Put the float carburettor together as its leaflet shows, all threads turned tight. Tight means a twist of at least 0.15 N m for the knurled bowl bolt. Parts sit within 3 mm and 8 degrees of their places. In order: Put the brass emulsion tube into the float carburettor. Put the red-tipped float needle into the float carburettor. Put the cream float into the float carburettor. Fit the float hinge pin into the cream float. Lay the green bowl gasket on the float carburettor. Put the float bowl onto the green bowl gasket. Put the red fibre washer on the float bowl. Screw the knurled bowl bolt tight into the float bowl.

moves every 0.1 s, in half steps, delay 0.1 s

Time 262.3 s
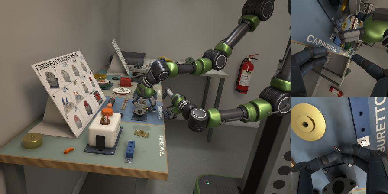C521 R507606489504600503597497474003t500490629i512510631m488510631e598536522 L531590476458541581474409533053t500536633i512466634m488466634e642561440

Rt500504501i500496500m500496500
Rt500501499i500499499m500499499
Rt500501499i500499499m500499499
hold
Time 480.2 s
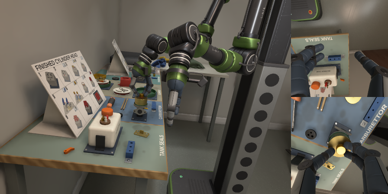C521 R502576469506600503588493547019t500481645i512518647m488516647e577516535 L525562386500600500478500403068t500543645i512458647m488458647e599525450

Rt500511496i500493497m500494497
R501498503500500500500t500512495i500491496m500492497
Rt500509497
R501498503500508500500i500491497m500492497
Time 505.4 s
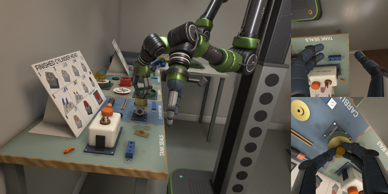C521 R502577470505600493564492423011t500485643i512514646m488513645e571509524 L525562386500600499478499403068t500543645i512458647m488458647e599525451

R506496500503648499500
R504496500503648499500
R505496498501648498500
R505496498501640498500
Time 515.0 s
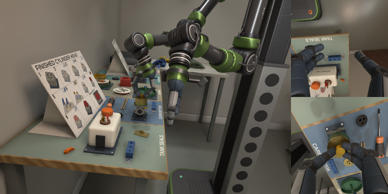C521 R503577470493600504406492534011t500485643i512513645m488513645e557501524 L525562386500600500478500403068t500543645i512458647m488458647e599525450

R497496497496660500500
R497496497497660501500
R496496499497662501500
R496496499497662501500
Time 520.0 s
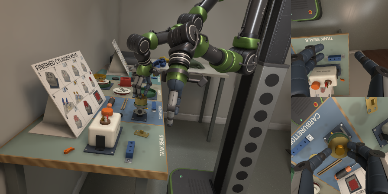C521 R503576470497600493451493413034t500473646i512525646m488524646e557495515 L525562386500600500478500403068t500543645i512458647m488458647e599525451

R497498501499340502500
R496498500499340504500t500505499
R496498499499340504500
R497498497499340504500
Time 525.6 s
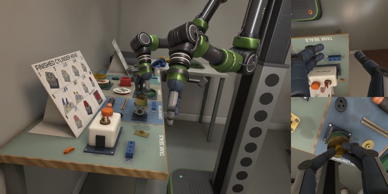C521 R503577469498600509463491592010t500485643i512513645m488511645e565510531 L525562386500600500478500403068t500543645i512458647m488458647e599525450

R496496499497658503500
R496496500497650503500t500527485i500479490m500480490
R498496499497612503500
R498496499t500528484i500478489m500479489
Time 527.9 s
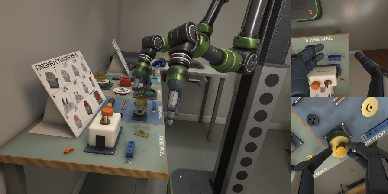C521 R502576469504600506551492586033t500475645i512525646m488525646e576516536 L525562386500600500478500403068t500543645i512458647m488458647e599525450

R504498501497352501500
R504498500497346501500
R504498500496342500500
R504498500496342499500
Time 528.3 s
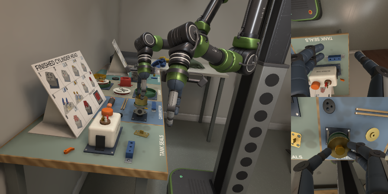C521 R502576469498600508478492597035t500473645i512525646m488525646e570513534 L525562386500600500478500403068t500543645i512458647m488458647e599525450

R506498502498340499500t500502500
R505498504499340497500
R505498504501342498500
R504498506501342498500t500503500
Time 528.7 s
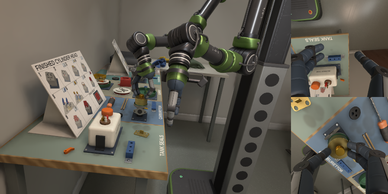C521 R502576469493600503413492548035t500473646i512525646m488525646e561505528 L525562386500600500478500403068t500543645i512458647m488458647e599525450

R503498508501342498500
R503498508501342498500t500504500
R501498507502342501500t500505499
R500498506502342501500
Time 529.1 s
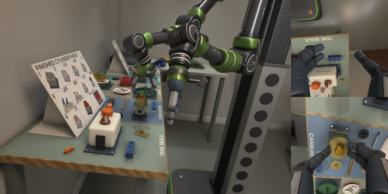C521 R503576469493600497405493468036t500472646i512525646m488525646e554496520 L525562386500600500478500403068t500543645i512458647m488458647e599525450

R498498506501340503500t500506499
R496498505501340503500
R497498503501340503500t500506499
R495498502501340503500
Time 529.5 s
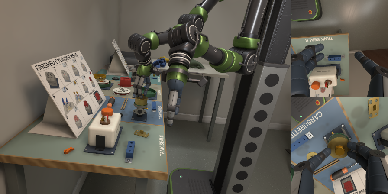C521 R503576470498600492460492409035t500473646i512525646m488525646e557495515 L525562386500600500478500403068t500543645i512458647m488458647e599525450

R496498500500340504500
R494498498500340504500t500507498
R496498499500340506500
R497498497498338506500
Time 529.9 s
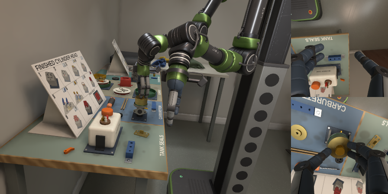C521 R502576470505600493540492409034t500473646i512525646m488525646e565503519 L525562386500600500478500403068t500543645i512458647m488458647e599525450

R497498497498338506500
R498498495498338506500
R500498494496340505500
R500498494497340503500
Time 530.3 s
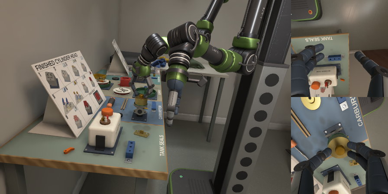C521 R502576470509600499595491470034t500474645i512525646m488525646e573511526 L525562386500600500478500403068t500543645i512458647m488458647e599525450

R502498494496348505500
R500498494496386505500t500507498
hold
Rt500507499
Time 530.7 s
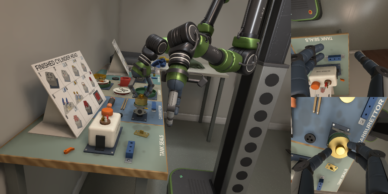C521 R502576470507600505591491541033t500475645i512525646m488525646e577515533 L525562386500600500478500403068t500543645i512458647m488458647e599525450

R503496499
hold
Rt500504499
Rt500503499i500496500m500496500
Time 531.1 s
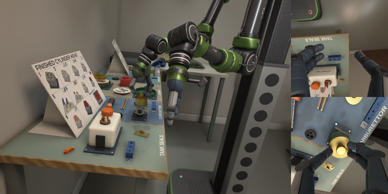C521 R501576469506600504587492548032t500476645i512525646m488525646e577516534 L525562386500600500478500403068t500543645i512458647m488458647e599525450

Rt500501500
Rt500500501i500496500m500496500
R504498501t500507498i500497499m500497499
R504498501t500516494i500491497m500491497
Rt500523490i500487495m500486495
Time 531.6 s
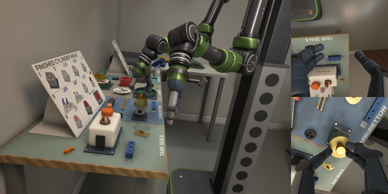C521 R502576469506600504587493548028t500476646i512521646m488520646e577516534 L525562386500600500478500403068t500543645i512458647m488458647e599525450

R505498504498500499500t500521491m500490496
Rt500519493i500491497m500493497
Rt500518493i500492497
hold
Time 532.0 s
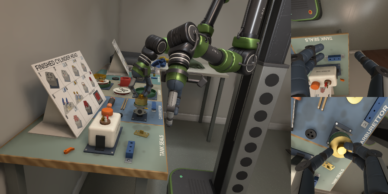C521 R501576469506600503587493548023t500477645i512518645m488516645e577516535 L525562385500600500478500403068t500543645i512458647m488458647e599525451

Rm500494498
R506496502t500518493i500493498
hold
Rm500493498
hold
hold
Rm500494498
hold
Rt500517494
hold
hold
hold
hold
hold
hold
Ri500494498m500495498
hold
hold
hold
Ri500493498m500494498
hold
hold
hold
hold
hold
hold
hold
hold
hold
hold
Rt500516494
hold
hold
Rt500517494
hold
hold
hold
hold
hold
hold
hold
Rt500525489i500487495m500488495
Rt500529486i500483493m500484493
Rt500530485i500483493
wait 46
R507496505500506500500
R507496505501544498500
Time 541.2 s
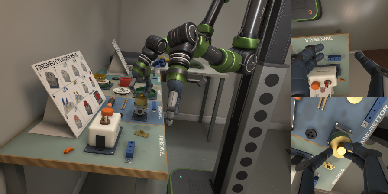C521 R501576469506600503587493548022t500478645i512517645m488516644e578516535 L525562386500600500478500403068t500543645i512458647m488458647e599525451

R506496507501586498500
R506496507501622498500
R503496503500642500500t500523489i500484494m500483494
R503496503499650502500
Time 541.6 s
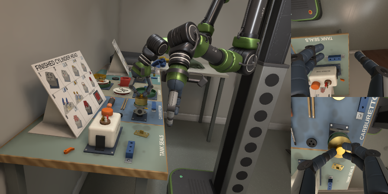C521 R502576470508600501599492509010t500486642i512514644m488512643e577515533 L525562386500600500478500403068t500543645i512458647m488458647e599525451

R505496504501652503500m500486494
R505496504501652503500i500484493m500486494
R505496504501652503500
R506496502501654503500
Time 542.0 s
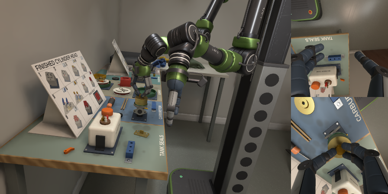C521 R502576470507600495577491437010t500486642i512511644m488514644e572510525 L525562386500600499477499403068t500543645i512458647m488458647e599525451

R503496499502654501500t500524488i500488495m500481492
R501496496502654501500t500523488i500492497m500479491
R500496496503652499500i500496498m500478490
R498496495502652501500t500525487i500499500m500474488
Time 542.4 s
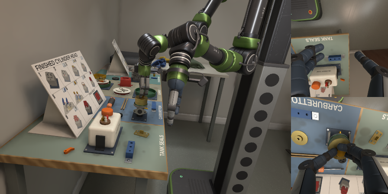C521 R504577471501600492509491401006t500487642i512503641m488517645e565503519 L526562386500600499478499403068t500543645i512458647m488458647e599525451

R497494497503644499500i500502502
R497494497502608501500i500506504m500473487
R494494498502566501500
R494494498i500510505m500470485
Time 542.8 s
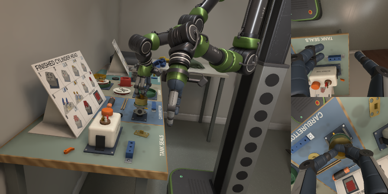C521 R504577470497600494444493417002t500489642i512498639m488518646e557496516 L525562386500600499478499403068t500543645i512458647m488458647e599525450

hold
Rt500522488i500512506
R493494497499504502500
hold
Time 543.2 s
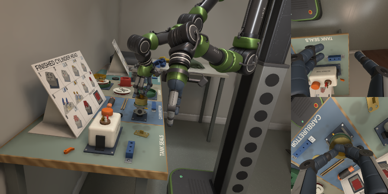C521 R504577471497600495438494422002t500489641i512498639m488518646e556495515 L525562386500600500478500403068t500543645i512458647m488458647e599525450

Rt500523488i500512507m500467484
hold
Rt500518491i500509505m500474488
Rt500506497i500503501m500491497
Rt500499500i500501500m500501500
Rt500498500i500503500m500502500
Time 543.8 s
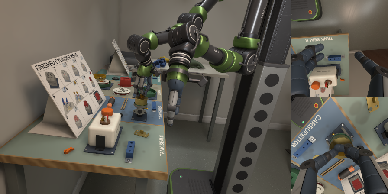C521 R504577470497600495437494422003t500489642i512497639m488519646e556494515 L525562386500600500478500403068t500543645i512458647m488458647e599525450

Rt500498500i500505501m500503500
Rt500497499i500507501m500504500
Ri500508502m500503500
Ri500509503m500499500
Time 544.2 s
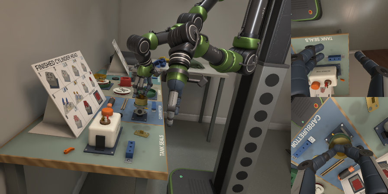C521 R504577470497600495437494422008t500485642i512497637m488523646e555494515 L525562386500600500478500403068t500543645i512458647m488458647e599525450

Rt500501500i500510504
Ri500511504
Ri500512504
Ri500512505
Ri500513506
Ri500514506
Ri500515506
Ri500515507
Ri500516507
Ri500517507m500499499
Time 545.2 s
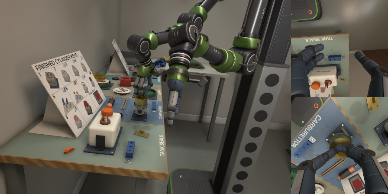C521 R504577470497600495437494422009t500485642i512500637m488522647e556494515 L525562386500600500478500403068t500543645i512458647m488458647e599525450

Ri500516507
hold
R498500499m500501500
R503498497t500496501i500514504m500504501
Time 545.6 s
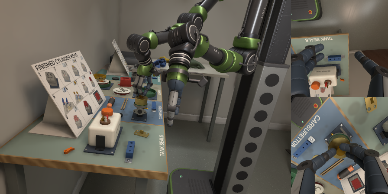C521 R503576470496600495437494423015t500484642i512512643m488521646e555494515 L525562386500600500478500403068t500543645i512458647m488458647e599525450

R506496496t500492502i500513502
Rt500489503i500507501m500504501
hold
Rt500496501
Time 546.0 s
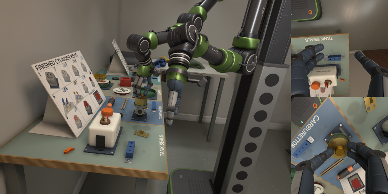C521 R503576469496600495437493423031t500477644i512525646m488524647e556494515 L525562386500600500478500403068t500543645i512458647m488458647e599525451

R504498501m500501500
Ri500500501
hold
hold
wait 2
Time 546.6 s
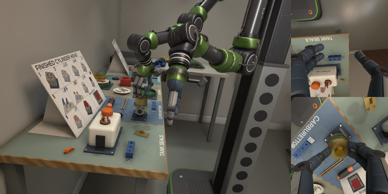C521 R504576469496600495437493423036t500473645i512525647m488526647e556494515 L525562386500600500478500403068t500543645i512458647m488458647e599525451

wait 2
R499498508t500501500i500498500m500498500
R496498511500508500500t500505499i500495499m500495499
R496500509500546500500t500501500i500498500m500498500
R500498506500588500500i500501500m500501500
R503498503500624500500m500502500
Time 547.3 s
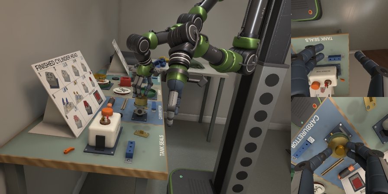C521 R503576470495600495433493426030t500476645i512522646m488523646e555494515 L525562386500600500478500403068t500543645i512458647m488458647e599525451

R506498502500640500500
R506498502500646500500
R506498502499640497500
R506498502499604497500t500499501
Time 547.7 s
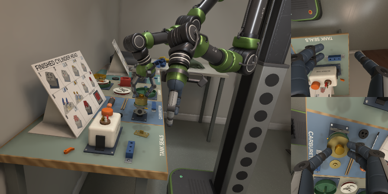C521 R503576470492600499402492484033t500475645i512524647m488525646e555497520 L525562386500600500478500403068t500543645i512458647m488458647e599525451

R506498502499562497500t500503501i500496500m500496500
Rt500504500i500495500m500495500
Rt500502500i500499500m500499500
R502500501t500507498i500495499m500496499
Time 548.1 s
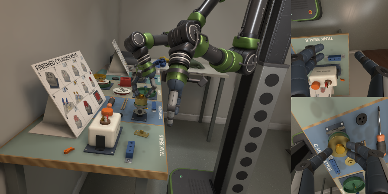C521 R503576470494600502404493529029t500477646i512522647m488522646e558502525 L525562386500600500478500403068t500543645i512458647m488458647e599525450

Rt500513496i500491497m500491497
Rt500505500i500495500m500496500
Rt500502501i500497501m500498501
Ri500500501m500501501
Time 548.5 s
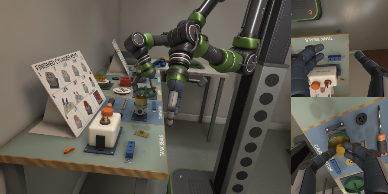C521 R503576470494600502405493530015t500484644i512516645m488516645e558502525 L525562386500600500478500403068t500543645i512458647m488458647e599525450

Rt500510496i500492497m500493498
Rt500518491i500486494m500486495
R501498503500504500500t500513494i500490496m500491497
R501498503500524500500t500513495i500488496m500491497
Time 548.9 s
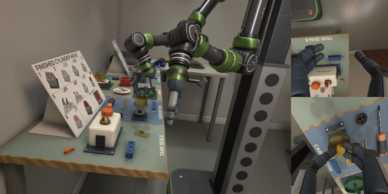C521 R503576470494600502405493530012t500486644i512515646m488514645e558502525 L525562386500600500478500403068t500543645i512458647m488458647e599525450

R501496503499546502500t500514494
R499498502499564502500t500515493i500487495m500490496
R499498502499574502500t500517492i500486494m500489496
R499498502500578500500t500518492
